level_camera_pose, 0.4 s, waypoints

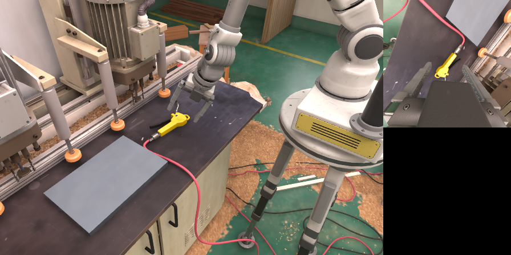R -23 565 722, -40 90 16, -90 -42 14, 80. Camera 689, 0 66 75, 100 0 0
R494641430460590516410458514080

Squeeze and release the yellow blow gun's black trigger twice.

R489646440467594488416477550080
